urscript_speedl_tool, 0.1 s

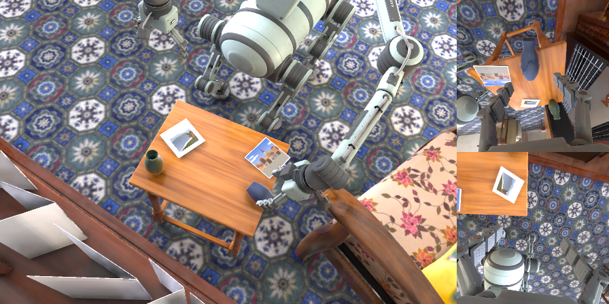R -118 878 743, 0 100 0, -84 0 55, 116. L 180 999 397, -38 90 19, -45 0 -89, 87. Camera 1565, 6 89 45, 100 -7 0

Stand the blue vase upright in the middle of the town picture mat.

speedl(in_tool([0.000, 0.000, 0.000, 0.00, 0.00, 0.00]), a=5) # right
rq_move(0) # right
speedl(in_tool([0.072, -0.001, 0.042, 0.27, 0.00, 0.61]), a=5) # left
rq_move(64) # left
